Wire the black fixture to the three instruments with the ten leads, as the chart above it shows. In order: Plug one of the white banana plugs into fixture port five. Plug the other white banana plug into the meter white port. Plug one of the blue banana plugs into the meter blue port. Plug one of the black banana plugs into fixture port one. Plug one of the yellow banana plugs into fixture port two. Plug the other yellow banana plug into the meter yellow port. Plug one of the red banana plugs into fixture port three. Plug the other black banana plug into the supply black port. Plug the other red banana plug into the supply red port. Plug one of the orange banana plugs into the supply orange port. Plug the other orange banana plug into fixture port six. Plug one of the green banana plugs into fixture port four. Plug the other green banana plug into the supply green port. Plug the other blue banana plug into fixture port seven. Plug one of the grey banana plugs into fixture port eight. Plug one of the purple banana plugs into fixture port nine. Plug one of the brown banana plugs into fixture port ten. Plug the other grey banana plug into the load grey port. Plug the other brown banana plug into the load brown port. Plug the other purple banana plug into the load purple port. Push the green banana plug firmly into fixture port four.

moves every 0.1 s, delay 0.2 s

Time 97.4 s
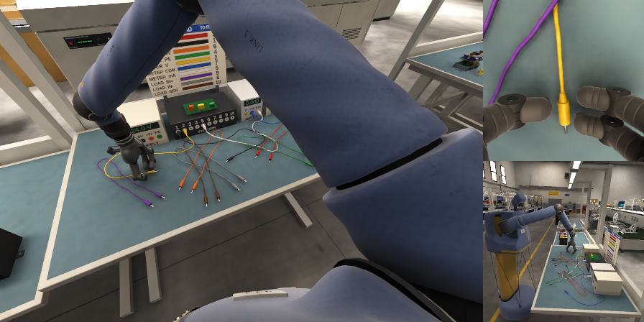C548 R397658379506600500493500600022t500477658i515522660m485521660e481505363 E485548

Rt500504500i500496500m500496500
Ri500495500m500495500
Rt500504500m500495500
R499499499t500503500i500495500m500495500
Rt500503500i500495500m500495500
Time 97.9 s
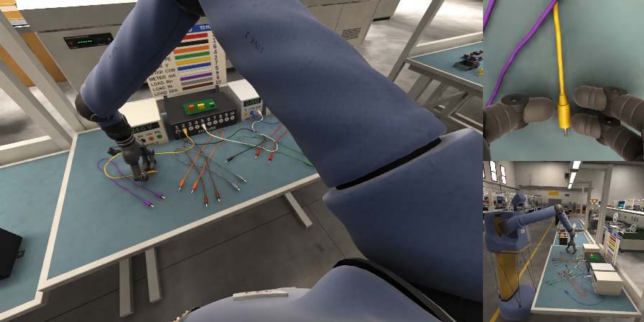C548 R397658379506600500493500600013t500481658i515517660m485517660e481505363 E485548

Rt500503500i500495500m500495500
Rt500503500i500495500m500495500
Rt500504500i500495500m500495500
Rt500499500i500495500m500499500
Rt500503498i500498499m500496498
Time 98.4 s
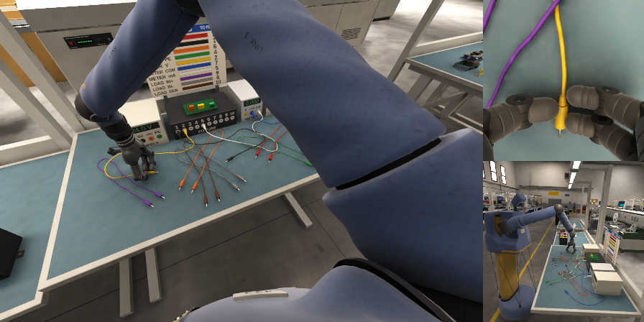C548 R397658379506600500493500600004t500484659i515510660m485512661e481505363 E485548

Rt500510494i500494496m500491494
Rt500516490i500490493m500486492
Rt500518488i500488492m500484490
Rt500519488i500487492m500483490
hold
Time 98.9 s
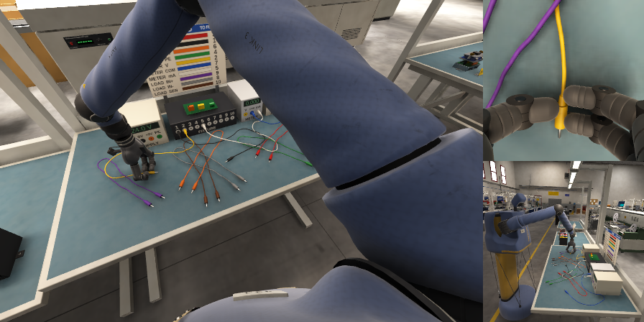C548 R397658378506600500493500600004t500484659i515509660m485512661e481505363 E485548

hold
Rt500519487
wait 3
R500500499t500510494i500493496m500491495
Rt500499500i500499500m500499500
Rt500498500i500502500m500501500
R500501499t500497500i500503500m500503500
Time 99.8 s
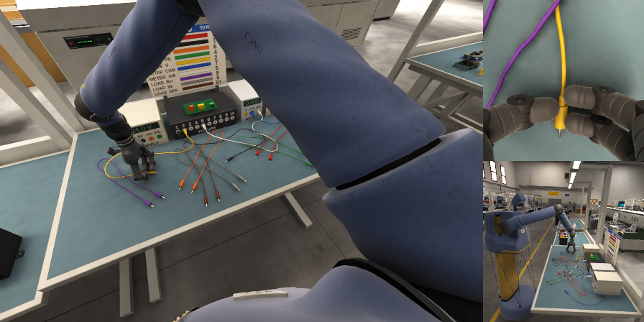C548 R397658379506600500493500600004t500484659i515509660m485512661e481505363 E485548

Rt500496500i500505500m500505500
Rt500495500i500508500m500507500
Rt500498499m500505499
Rt500500499m500502499
Rt500507499i500495500m500494499
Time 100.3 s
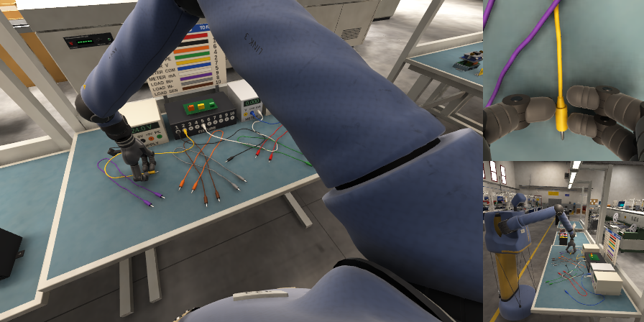C548 R397658378506600500493500600014t500479659i515515660m485517661e481506363 E485548

Rt500507500i500495500m500495500
Ri500495500m500495500
Rt500499500i500495500m500499500
Ri500495500m500501500
Ri500495500
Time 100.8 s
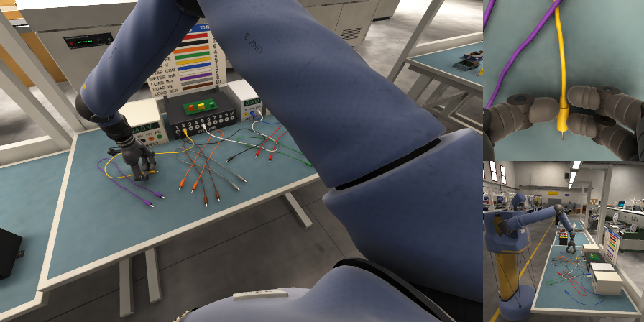C548 R397658378506600500493500600006t500485659i515512660m485514660e481506363 E485548

Rt500503499i500499499m500497499
Rt500505498
Rt500505498i500500498m500495498
Rt500504498i500498498
Rt500505498i500497498m500495498
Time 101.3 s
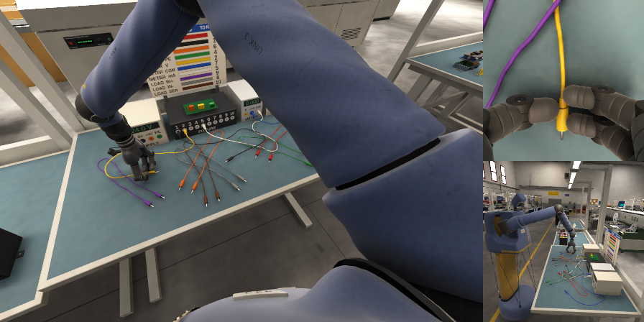C548 R397658378506600500493500600004t500485658i515509660m485513660e481506363 E485548

hold
Ri500496498
R500497499t500506497i500495498m500494497
R500490499m500493497
R501481499500501500500t500507496
R501466500500508500500t500508496i500494497m500492497
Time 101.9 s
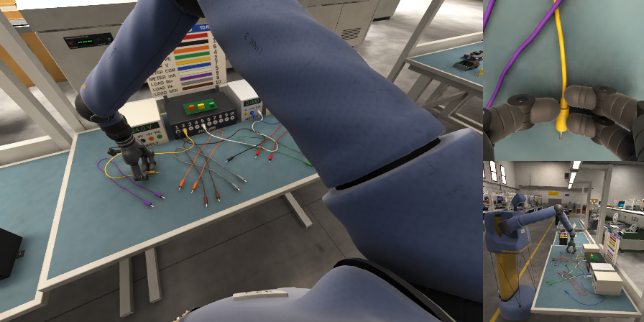C548 R397658378506600500493500600003t500486658i515509660m485513660e481504363 E485548

R502454501499517499500
R509449505498525500500t500509495i500493496m500491496
R519452509498530500500
R533463517498535500500t500510494i500492495m500490495
R543477523498539500500
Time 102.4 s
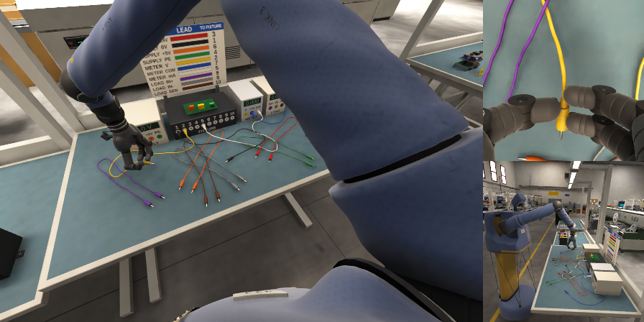C548 R400637380505600497521501598003t500486659i515509660m485513661e494494365 E485548

R549490525497541501500
R549497525497543502500t500512493i500491495m500489494
R549500524498544502500
R546499523499544502500
R544499522499544502500t500513492i500490494m500487493
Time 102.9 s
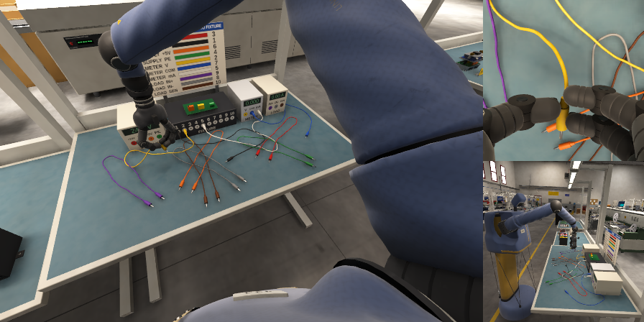C548 R422629392498600491582507557003t500486659i515509660m485513661e528499379 E485548

R543499521499545502500e559518512
R542499520500545502500e556516508
R541499520501544502500t500514491i500489493m500486493e554516505
R541499520501544502500e551516502
R541499520501544502500t500515490i500488492m500486492e547515500
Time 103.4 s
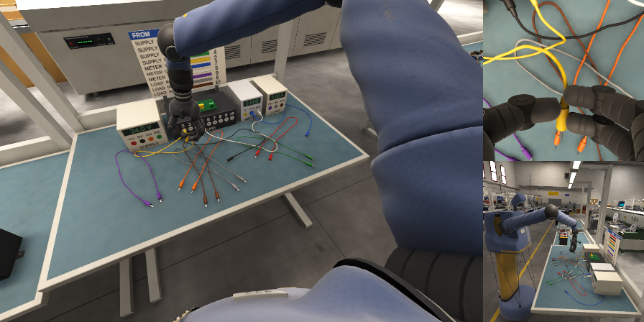C548 R446629405488599496597511479003t500486659i515509660m485513661e560508385 E485548

R541498520502545502500e543513498
R540498520502545501500t500516489i500487492m500485491e537511497
R540499520502544501500e532509496
R541499520503544500500e527507496
R542499521503545500500t500518489i500487492m500484491e523505496
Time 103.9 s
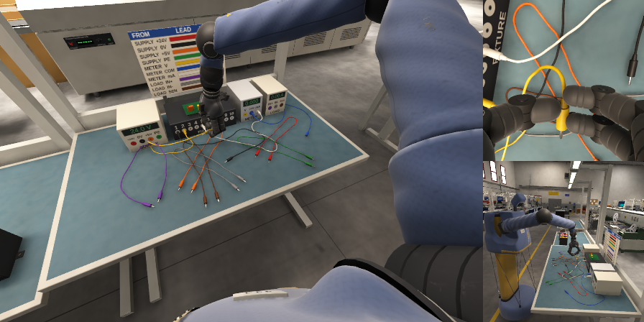C548 R468629417486599510550516415002t500486659i515508660m485513661e582513383 E485548

R543499522503545500500
R545499524503544499500t500518488i500486491m500483490
R546499525503544498500e504490496
R546501527503543498500e499486496
R543503528503540498500e494488498
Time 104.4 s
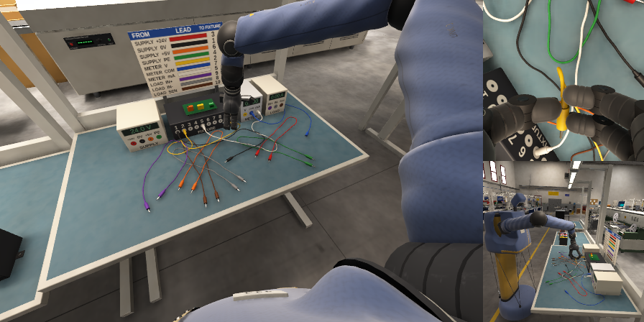C548 R495629431501598521464520409002t500486659i515508661m485513661e592513381 E485548

R536515532502537497500e484498504
R525524535502534497500e476510510
R511531532502527498500e470523515
R500531525501521498500
R494523516501512498500
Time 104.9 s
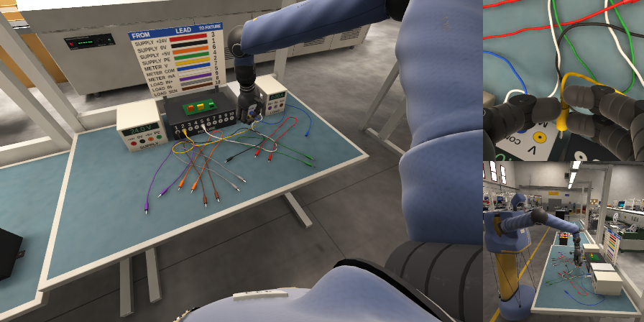C548 R511637447516597519419524447002t500486659i515508660m485513661e584514383 E485548

R494514509501505499500
R496505503
hold
R499499499501500500500
hold
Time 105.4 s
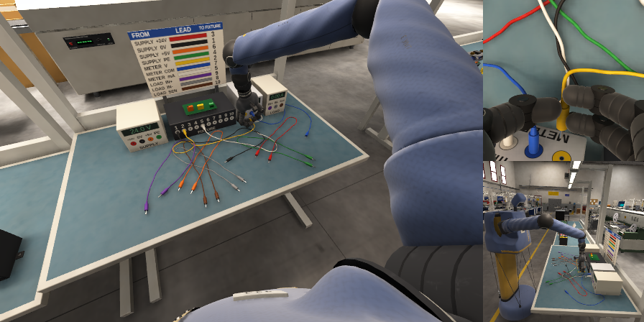C548 R510647453521597516412525460002t500486659i515508660m485513661e577521386 E485548

hold
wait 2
R499498498
hold
R499498498
hold
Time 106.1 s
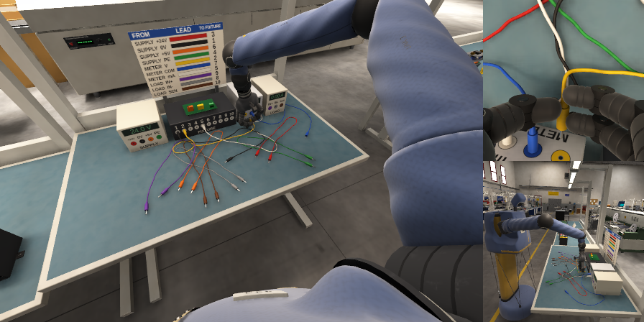C548 R510647453521596517412526461002t500486659i515508660m485513661e577521386 E485548

R499498499
R499498499
R498498501501500500500
R495499506503500501500
R494499510503500501500
R494499512
R494499511
R494499509
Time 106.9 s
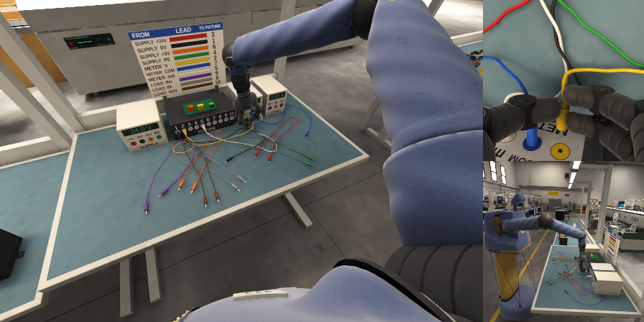C548 R508647458520596519411526461002t500486659i515508660m485513661e575522387 E485548

R495498508501499500500
R496497508
R496498508
R495498508e489503502
R495498508e488502502
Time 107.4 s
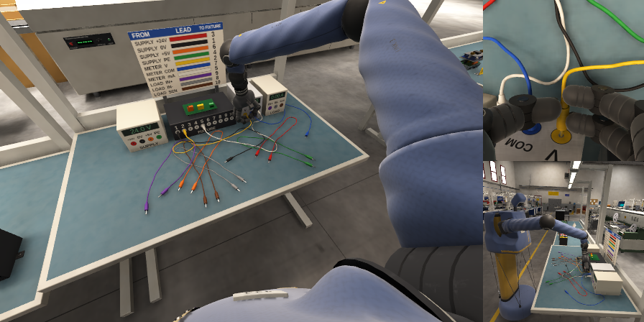C548 R506647462519596520412526461002t500486659i515508660m485514661e571523388 E485548

R494497509
R495498508
R496498507
R497498505
R499498501
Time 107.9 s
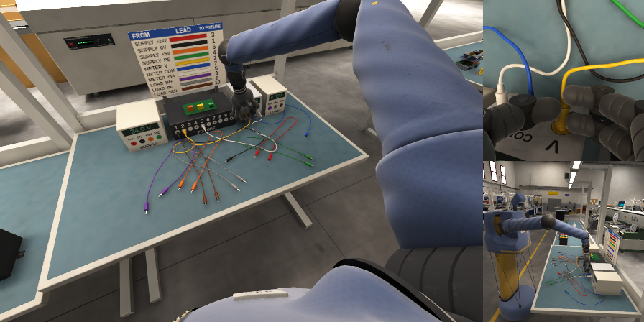C548 R505648465520596520412526461002t500486659i515508661m485514661e568523389 E485548

R500498499
hold
hold
R499498498
hold
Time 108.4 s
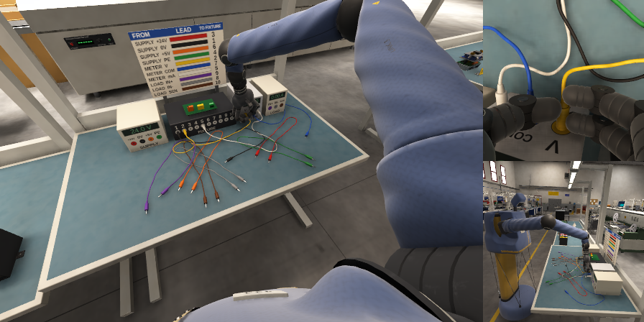C548 R505647464519596520412526461002t500486659i515508660m485513661e569523388 E485548

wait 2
Rt500519488i500485491m500482490
Rt500514490i500490493m500486492
R500498498t500503496i500501497m500497496
Rt500493499i500511499m500506498
Rt500490500i500513500m500508499
Rt500490501i500513501m500509500
Rt500495501i500506501m500505501
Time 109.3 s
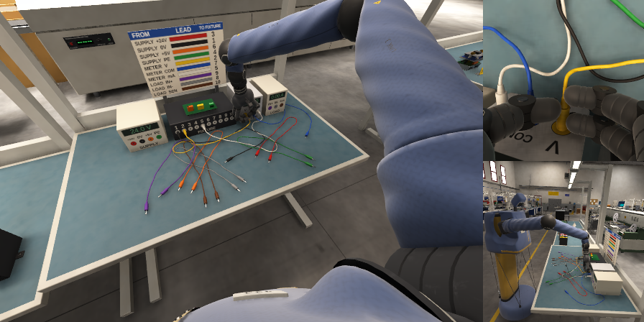C548 R505647464519596520412526461008t500484658i515513659m485515659e570522388 E485548

Rt500499500m500501500
R499498499
R499493496i500499500
R499486491
R500478481499492501500
